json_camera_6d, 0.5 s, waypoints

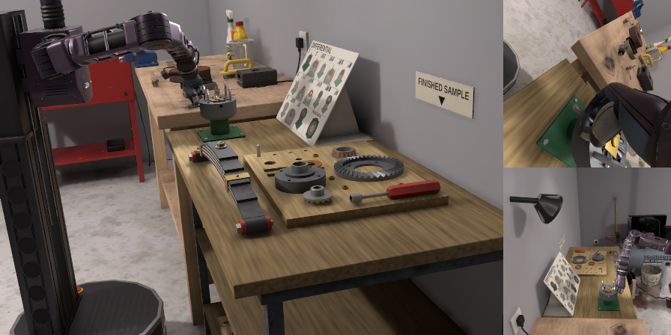R -177 -195 1993, 35 93 14, -18 -8 98, 1, tips 15 29 90, 15 48 92, 6 37 53, -9 36 47, -18 35 42. Base. Camera 514, -7 -95 -31
{"arm": {"position": [-0.177, -0.195, 1.993], "rotation": [-0.920, 0.367, -0.139, -0.180, -0.080, 0.980], "gripper": 0.001, "thumb": [0.015, 0.029, 0.090], "index": [0.015, 0.048, 0.092], "middle": [0.006, 0.037, 0.053], "ring": [-0.009, 0.036, 0.047], "little": [-0.018, 0.035, 0.042]}, "base": [0.000, 0.000, 0.000]}

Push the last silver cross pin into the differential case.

{"arm": {"position": [-0.177, -0.196, 1.992], "rotation": [-0.919, 0.370, -0.136, -0.177, -0.079, 0.981], "gripper": 0.008, "thumb": [0.015, 0.025, 0.090], "index": [0.014, 0.054, 0.092], "middle": [0.006, 0.037, 0.058], "ring": [-0.009, 0.034, 0.052], "little": [-0.018, 0.034, 0.045]}, "base": [0.000, 0.000, 0.000]}
